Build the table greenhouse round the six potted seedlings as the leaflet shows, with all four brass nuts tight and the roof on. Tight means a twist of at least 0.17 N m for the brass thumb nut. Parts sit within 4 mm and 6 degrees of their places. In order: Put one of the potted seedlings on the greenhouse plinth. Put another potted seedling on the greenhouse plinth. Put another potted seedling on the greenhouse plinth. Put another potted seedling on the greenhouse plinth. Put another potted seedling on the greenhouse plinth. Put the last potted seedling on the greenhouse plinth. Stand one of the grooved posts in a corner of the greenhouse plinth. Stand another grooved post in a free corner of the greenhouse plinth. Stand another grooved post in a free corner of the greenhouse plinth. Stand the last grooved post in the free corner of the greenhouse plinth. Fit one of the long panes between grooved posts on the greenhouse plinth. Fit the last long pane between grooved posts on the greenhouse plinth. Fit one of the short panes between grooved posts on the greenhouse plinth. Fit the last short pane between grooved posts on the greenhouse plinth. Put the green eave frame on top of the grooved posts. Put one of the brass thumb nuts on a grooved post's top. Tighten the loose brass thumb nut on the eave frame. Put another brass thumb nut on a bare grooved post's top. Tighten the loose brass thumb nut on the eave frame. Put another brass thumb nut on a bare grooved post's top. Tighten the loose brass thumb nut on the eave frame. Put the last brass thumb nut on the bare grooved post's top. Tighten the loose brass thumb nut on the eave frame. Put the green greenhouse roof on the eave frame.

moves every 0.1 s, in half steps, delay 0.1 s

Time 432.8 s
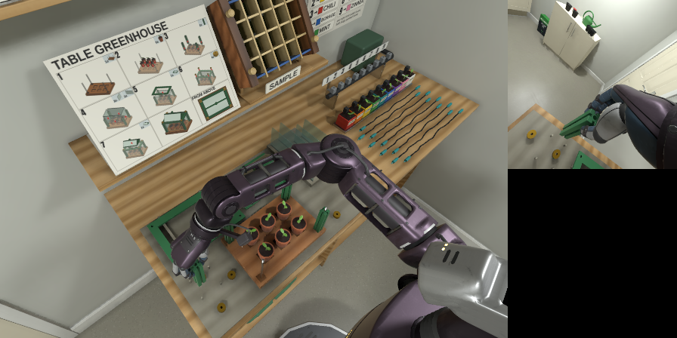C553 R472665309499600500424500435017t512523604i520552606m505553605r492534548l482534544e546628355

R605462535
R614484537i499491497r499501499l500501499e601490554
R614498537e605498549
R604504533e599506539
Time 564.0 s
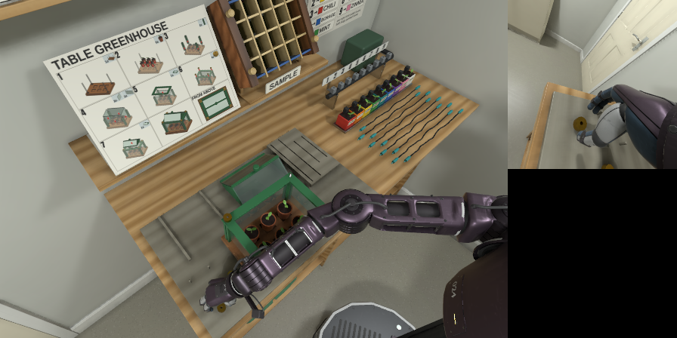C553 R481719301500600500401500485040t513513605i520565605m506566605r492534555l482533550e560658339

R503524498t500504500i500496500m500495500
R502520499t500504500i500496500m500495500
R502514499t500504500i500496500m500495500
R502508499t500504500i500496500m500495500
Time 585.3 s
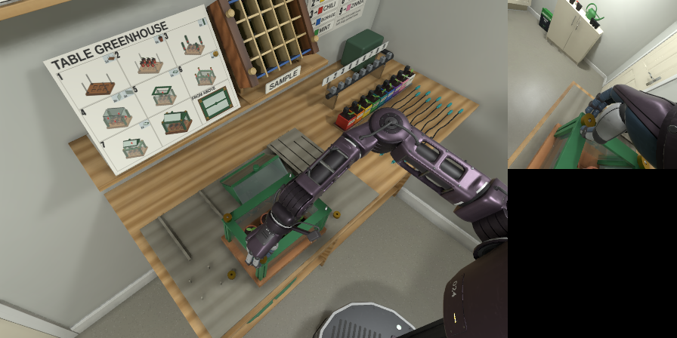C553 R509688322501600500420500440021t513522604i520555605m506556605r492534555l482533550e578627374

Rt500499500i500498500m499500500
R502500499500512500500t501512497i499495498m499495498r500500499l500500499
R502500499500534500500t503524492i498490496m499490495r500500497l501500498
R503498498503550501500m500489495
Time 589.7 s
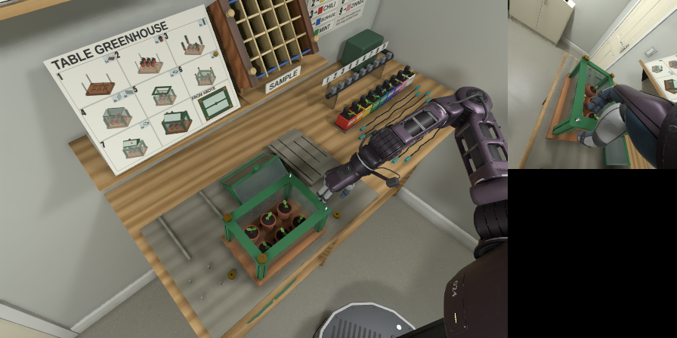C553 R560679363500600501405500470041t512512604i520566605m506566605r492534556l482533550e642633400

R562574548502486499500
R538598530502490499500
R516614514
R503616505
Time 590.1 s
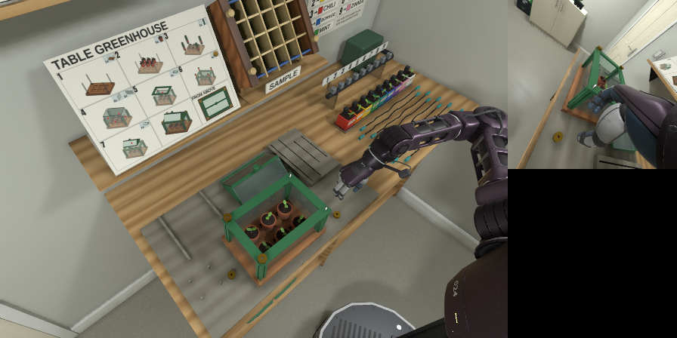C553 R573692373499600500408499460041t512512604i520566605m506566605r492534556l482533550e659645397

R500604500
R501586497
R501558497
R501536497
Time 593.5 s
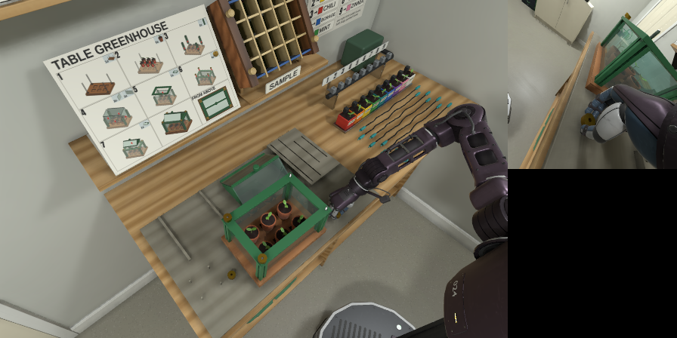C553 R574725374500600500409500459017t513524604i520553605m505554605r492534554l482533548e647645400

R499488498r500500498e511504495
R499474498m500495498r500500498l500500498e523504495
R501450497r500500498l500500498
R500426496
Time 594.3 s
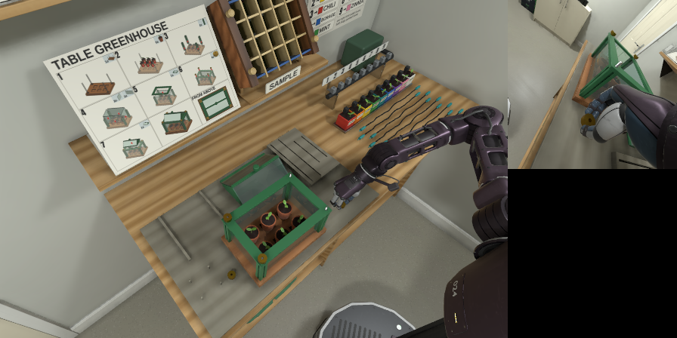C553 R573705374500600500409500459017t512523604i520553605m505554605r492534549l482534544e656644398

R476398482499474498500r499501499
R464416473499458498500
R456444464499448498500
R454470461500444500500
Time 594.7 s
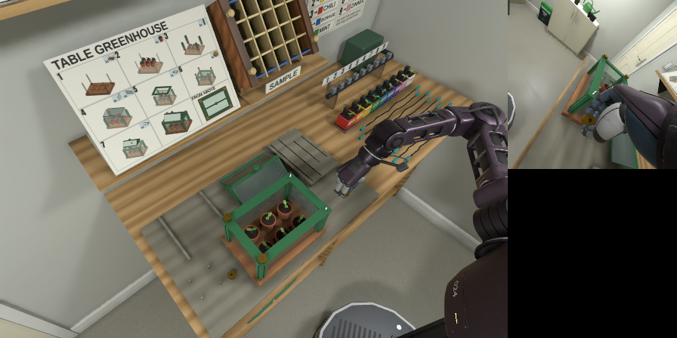C553 R570685371500600500417500444017t512524604i520553605m505553605r492535548l482535543e652641399

R454490461500444500500
R455498463500444500500
R460504466500450500500e418484498
R467508471500460500500e432484494
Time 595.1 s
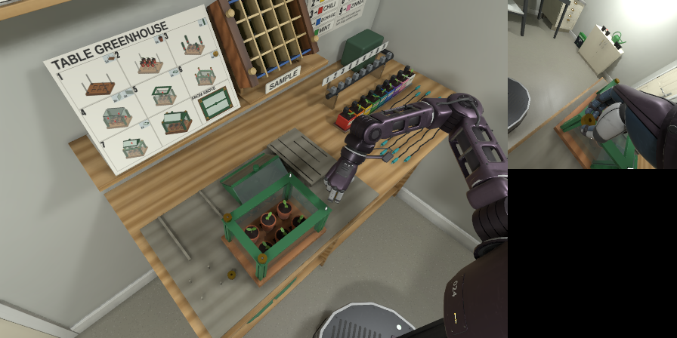C553 R560681364501600500445500417017t512524604i520553605m505553605r491535548l482535543e635636401

R477508479500472500500e454490494
R488508489501484502500e477504498
R497506495t501510497i500496499m500495498r500501499e493506500
Rt501509498e500500500
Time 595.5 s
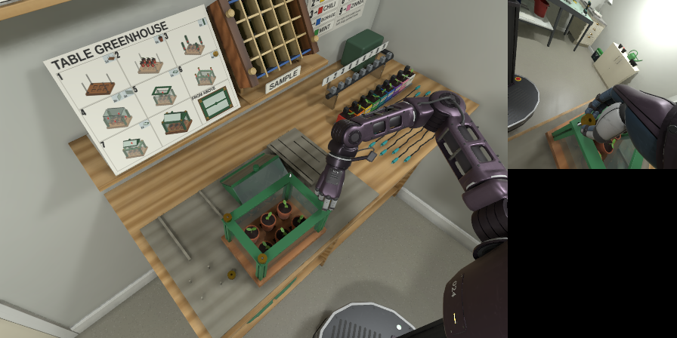C553 R555683360500600500464500407017t512524604i520553605m505553605r491535548l482535543e624634400

hold
R501498497500500500500
hold
hold
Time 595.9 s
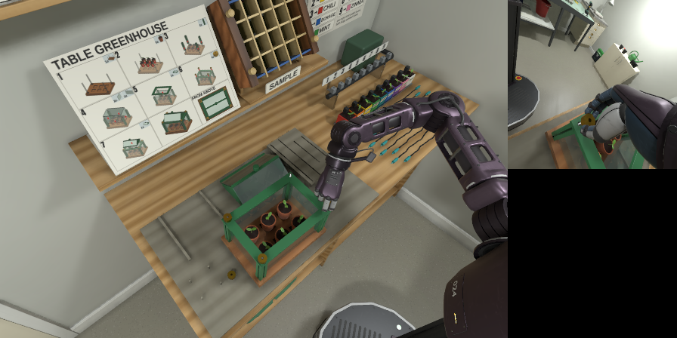C553 R555683360500600500464500407017t512523604i520553605m505554605r491536547l482535543e624634400

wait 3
R501500497
R502502496
R501504494
R501504494
R501504497
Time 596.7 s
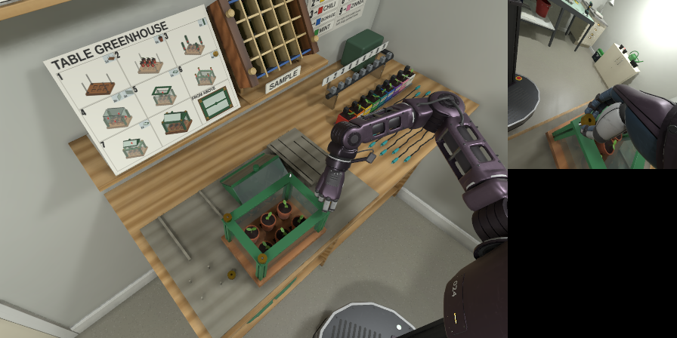C553 R555684360500600500464500407017t512523604i520553605m505554605r491536547l482535543e624635400

R501504497
R499504498
R501506497
R501506497
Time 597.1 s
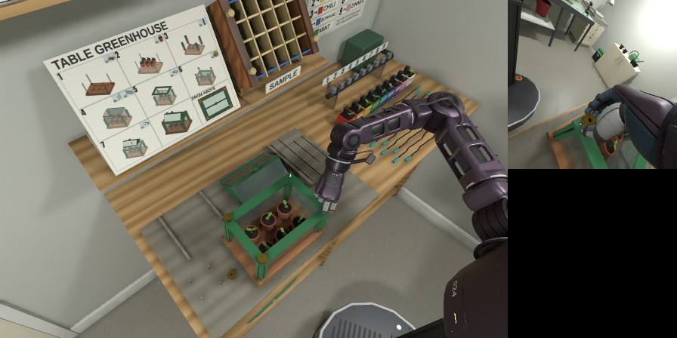C553 R555685360500600500464500407017t512523604i520553605m505554605r491536547l482535543e624635400

R501506497
R501506497
hold
hold
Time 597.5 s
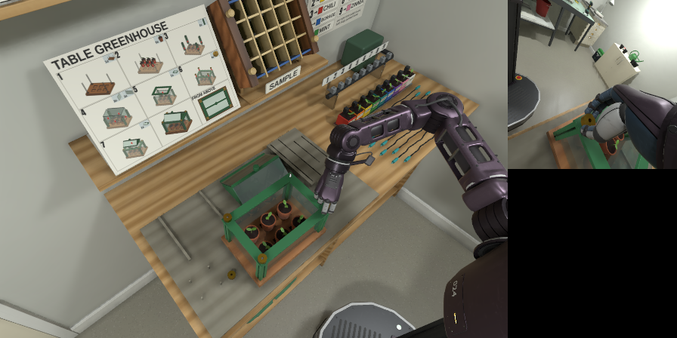C553 R555687360500600500464500407017t512523604i520552605m505554605r491536547l482535543e624635400

hold
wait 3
R502500496
hold
hold
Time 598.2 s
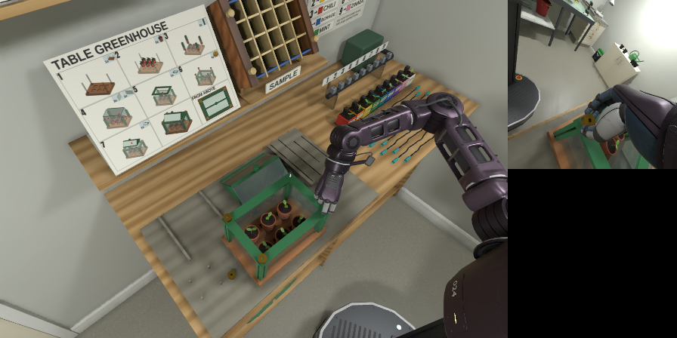C553 R555687360500600500464500407017t512523604i520552605m505554605r491536547l482535543e624636400

hold
R501502497
R501506497
hold
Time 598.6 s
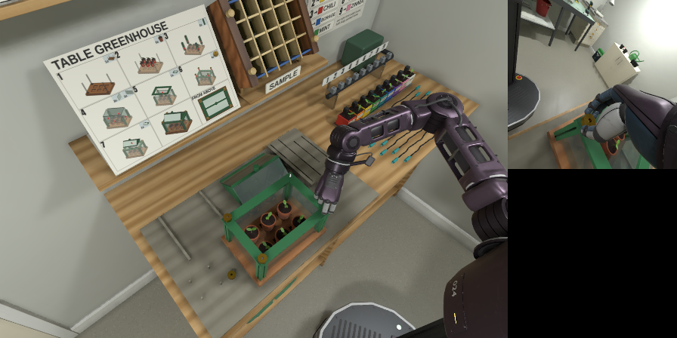C553 R556687360500600500464500407017t512523604i520552605m505553605r491536547l482535543e624636400

R501502497t502512497
R501498497t503513496i499496499m500494498
hold
hold
Rm499494498
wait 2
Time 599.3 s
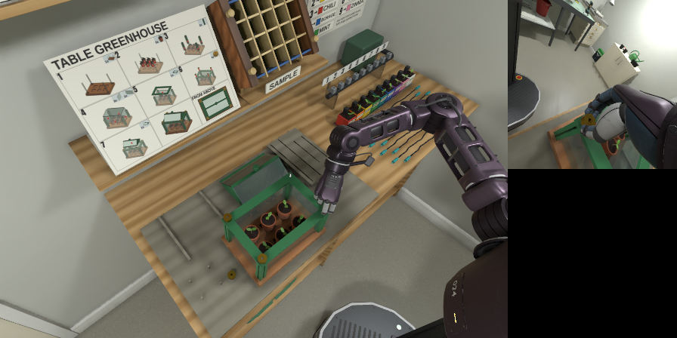C553 R555687360500600500464500407017t513523604i520552605m506553605r491536547l482535543e624636400

Rt501507498i499497499m500497499
R501498497t500501500i500499500m501500500
Rt500498500i500502500m501502500
R501498497t500496500i500504500m500504500
R501498497t500495500i500508500m500507500r500500501l500500501
Rt500495500i500507500r500499503l500498502
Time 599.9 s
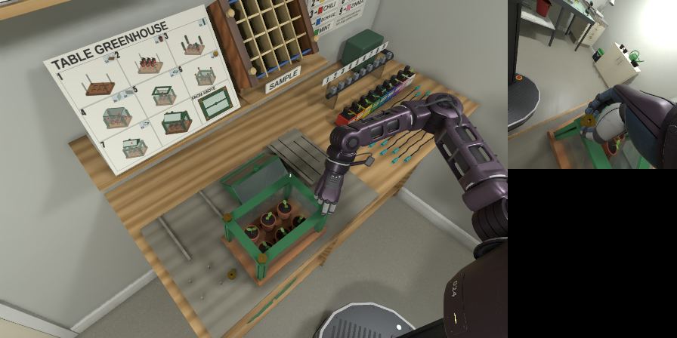C553 R555687360500600500464500407021t512521604i520554605m506555605r491536547l482535543e624636400

Rt500498500l500498505
Rr500498503l500499502
Rl501499501
Rl501499501
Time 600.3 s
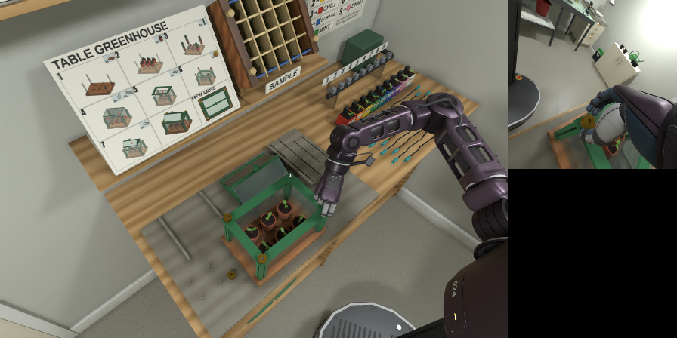C553 R555687360500600500464500407031t512517604i520561605m506561605r492534551l481533546e624636400

Rl501499501
Rl501499501
hold
Rl501499501
hold
hold
Rl501499501
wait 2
R497500492l500499501
R496502486
R503502479l501499501
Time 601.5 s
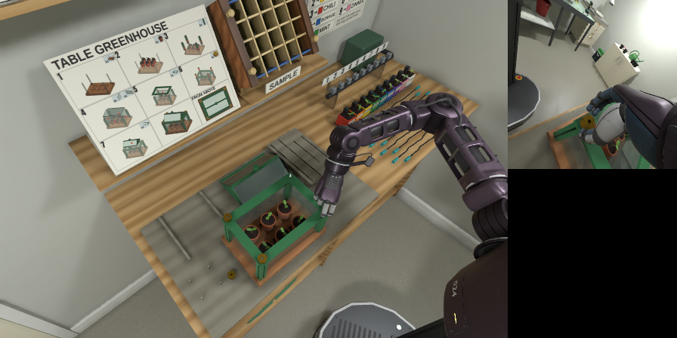C553 R555687359500600500464500407031t512517604i520561605m506561605r492533551l483530549e624636400

R512500474l501499501
R511500469l501500501
R502500466t501504500l501500501
R487500468
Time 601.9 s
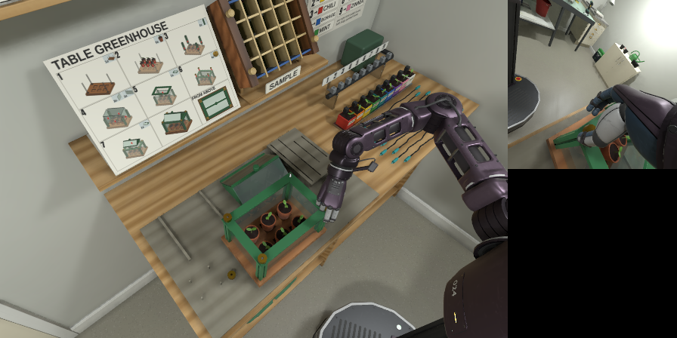C553 R557688355500600500464500407037t512512605i520561605m506561605r492533551l483529550e624636400

R476498473
R468498487
R466500503
R472500520
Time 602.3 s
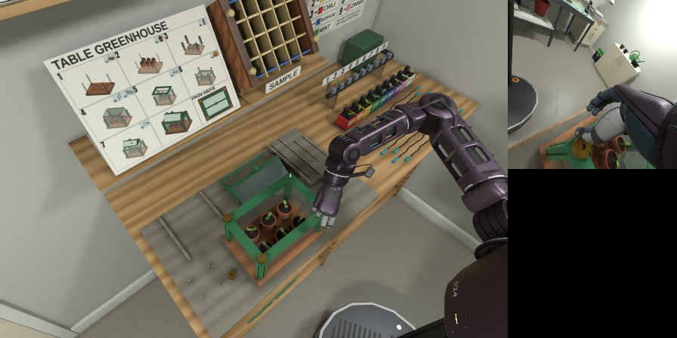C553 R553687350500600500464501407030t518518605i520561605m506561605r492533551l484529550e619635399

R483502530
R500502533
R513502532
R526502522
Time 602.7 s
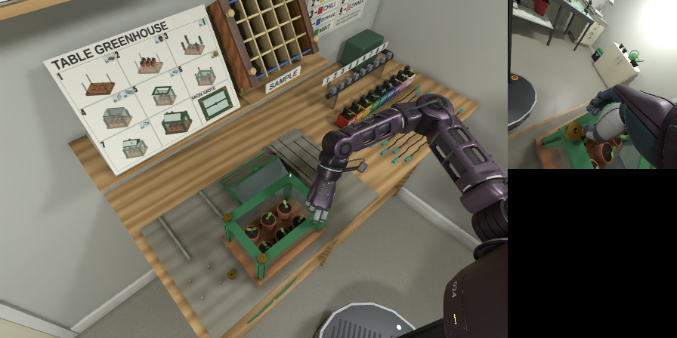C553 R550687355500600500464500407024t512525603i520561605m506561605r492533551l484529550e617636399

R533502510
R533500493
R528498477e518494503
R515498467
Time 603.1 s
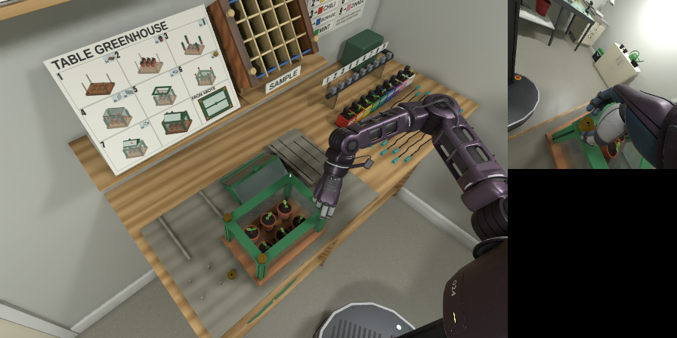C553 R555688357500600500464500407034t508514604i520561605m506561605r492533551l484529550e623637400

R502498463
R488500467
R477500475
R469500489
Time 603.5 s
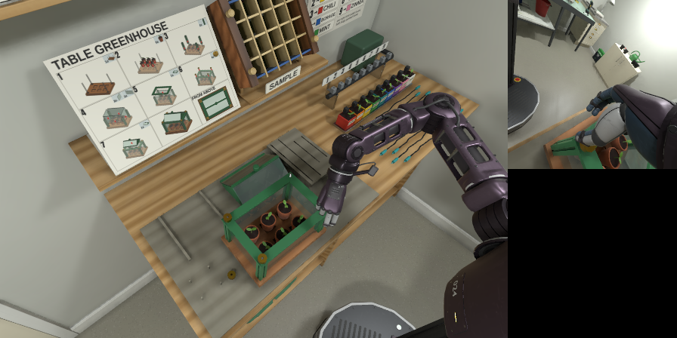C553 R556688352500600500464501407036t516512605i520561605m506561605r492533551l484529550e622635399

R466498503
R471500518
R483502530
R498502534
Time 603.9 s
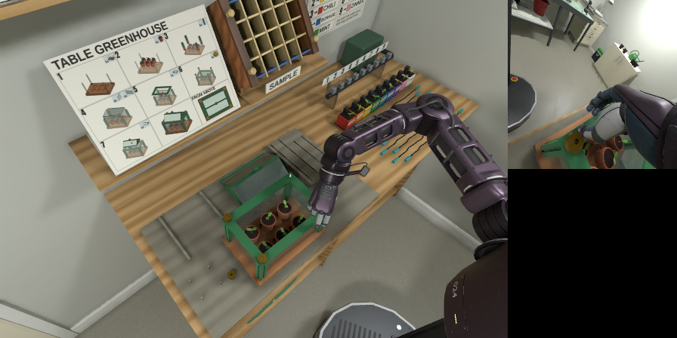C553 R550687352500600500464500407026t516523604i520561605m506561605r492533551l484529550e617635398

R513502532
R526502522
R533502510
R533500493
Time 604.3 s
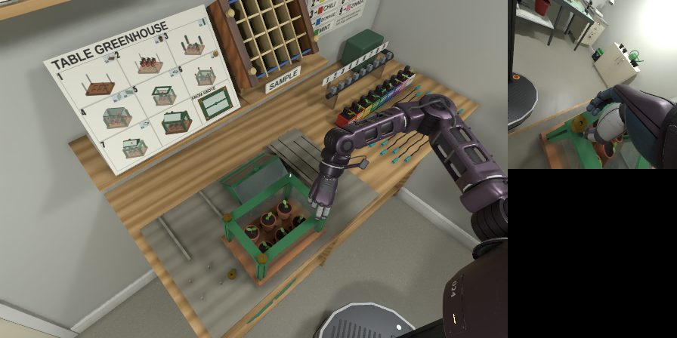C553 R552688358500600500464500407028t507521604i520561605m506561605r492533551l484529550e620636399

R528498477
R516498466e506494501
R502500463e492490498
R488500467
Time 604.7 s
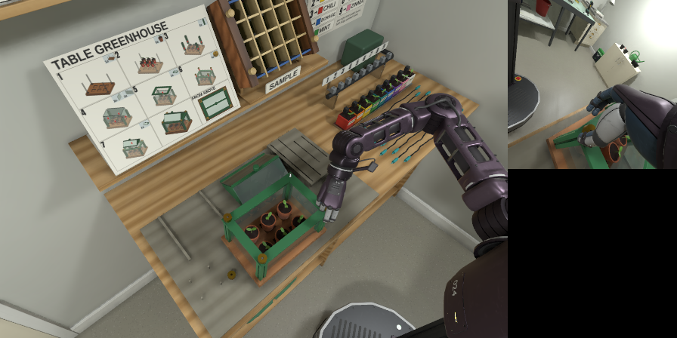C553 R557688355500600500464500407037t512512605i520561605m506561605r492533551l484529550e624636400

R475500476
R467498490
R466498503
R473500517
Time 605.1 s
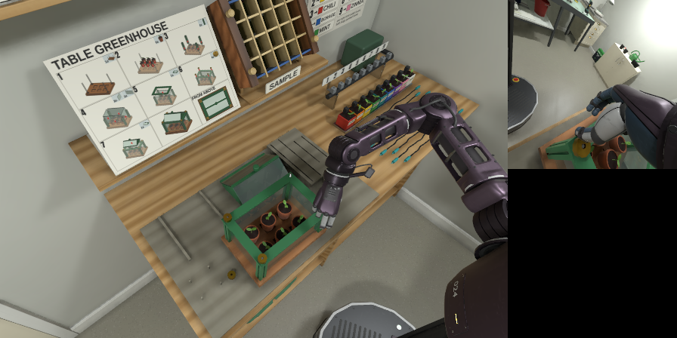C553 R553688351500600500464500407030t519518605i520561605m506561605r492533551l484529550e619635399

R482502528
R498502534
R512502533
R526502522
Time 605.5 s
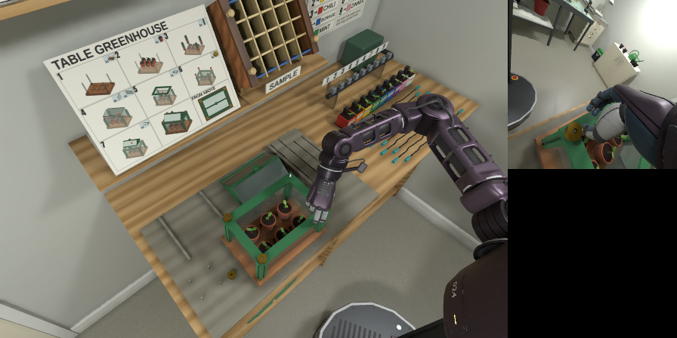C553 R550688356500600500464500407023t511525603i520561605m506561605r492533551l484529550e617636399

R533502510
R533500493
R529500479
R517498468
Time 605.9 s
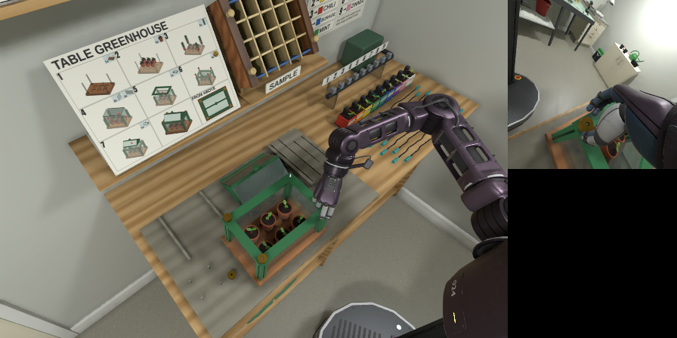C553 R555688357500600500464500407034t508515604i520561605m506561605r492533551l484529550e623637400

R502500463
R487500465
R474500474e470490493
R466498488
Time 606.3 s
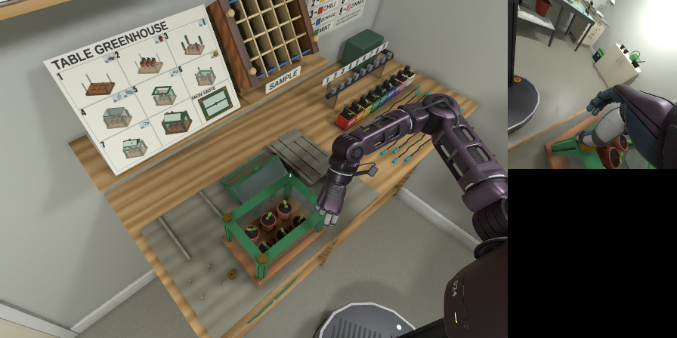C553 R556688352500600500464500407036t516512605i520561605m506561605r492533551l484529550e622636400

R466498503
R474500519
R483502530
R498502534
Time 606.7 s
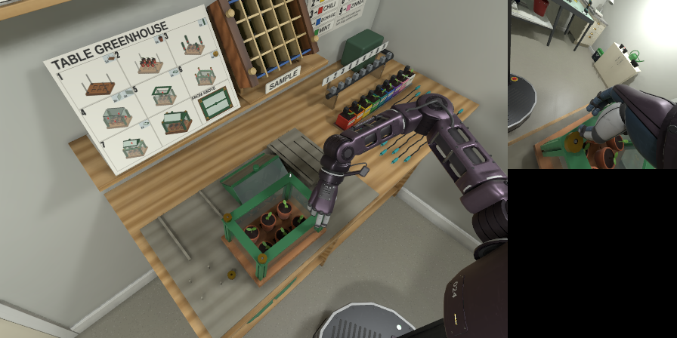C553 R550688352500600500464500407026t516522604i520561605m506561605r492533551l484529550e617635398

R513502532
R527502523
R533502515
R530500509
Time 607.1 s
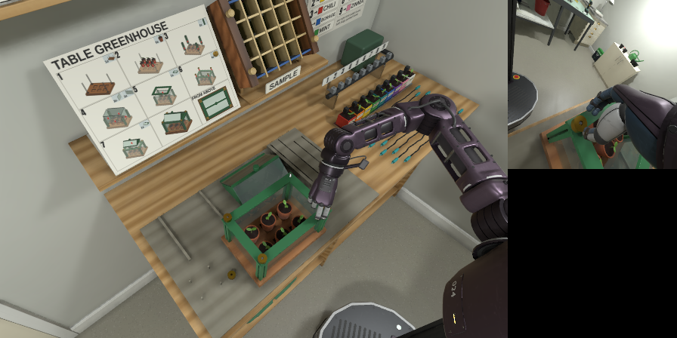C553 R552688358500600500464500407028t508520604i520561605m506561605r492533551l484529550e620636399

R520500506
hold
R500500500
hold
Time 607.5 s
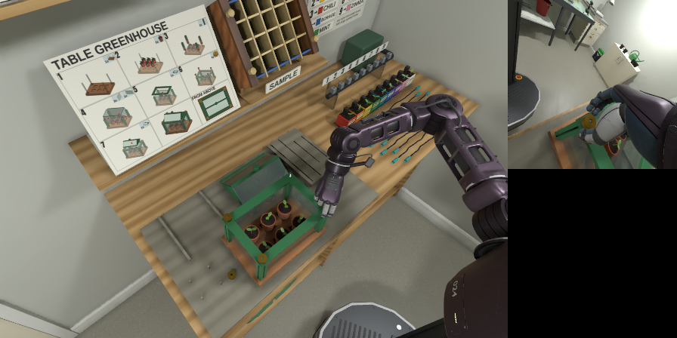C553 R556688360500600500464500407031t512517605i520561605m506561605r492533551l484529550e624637400

hold
hold
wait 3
R501500497500504500500t500505500i500496500m500495500r500500504l499504500
R502500499500508500500
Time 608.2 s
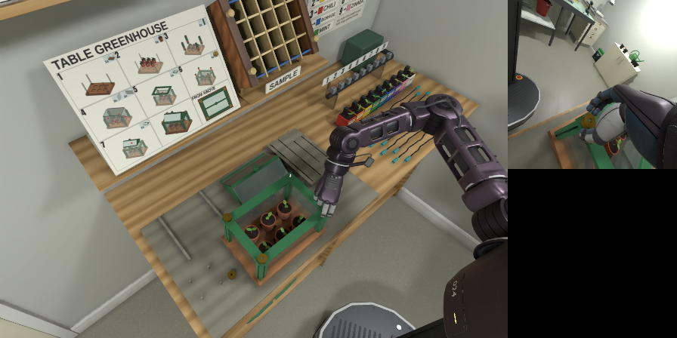C553 R556688360500600500464500407031t512517605i520561605m506561605r492533552l484529550e624637400

R502500499500510500500t500505500i500496500m500495500l499503500
R501498497500510500500t500505500i500496500m500495500
R501498497500510500500t500504500i500496500m500495500
R499500498500516500500t500499500i500496500m499500500
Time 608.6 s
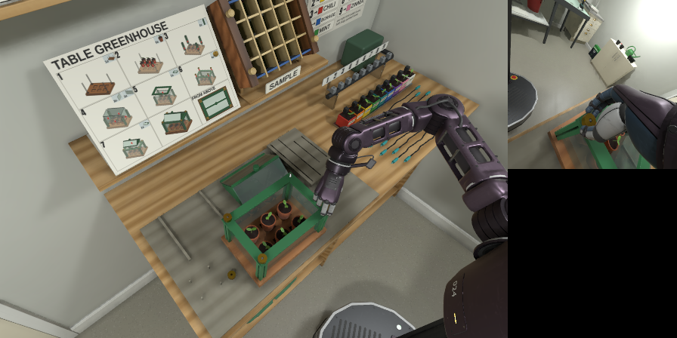C553 R556688360500600500458500409021t512522605i520555605m506556606r492533555l482533550e625637400

R499500498500548500500t500499499i500495500m500501499
R501500497502582499500t501509498i499498499m500495498e547490503
R503498498501600502500t502522493i498493497m500489496r500501498l500500498
R501498497501600502500t503530488i498487495m499484494r500500497l501500498
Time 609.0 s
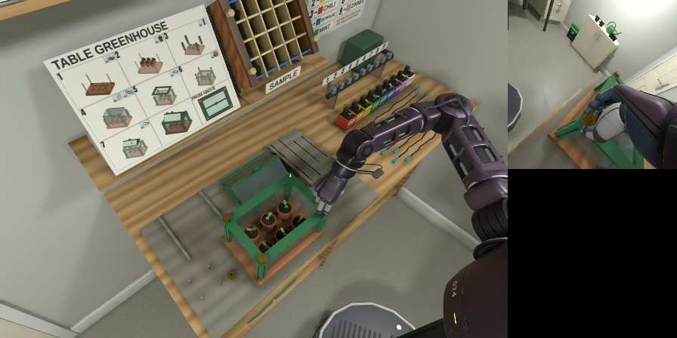C553 R556689360501600501427501432017t512524604i520553605m506555605r492533555l482533550e630636400

R499500498500600500500t504529487i498485494m499482492
R498498497500602500500t504527488r500500498l501500498
R497498499499606503500r500500498
R497498499499612503500i497487495r500500498l500500498e434484493
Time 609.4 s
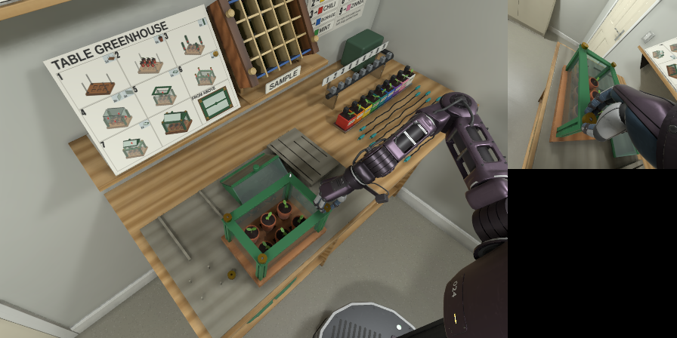C553 R556689359501600500400501494015t512527604i521552605m507555605r492534552l483533548e633636400

R498498497500612500500r500500498l500500498e403458481
R497498495500604500500e388412462
R499498498500598500500r500500498l500501498e385372436
R500498500503590501500e396372422
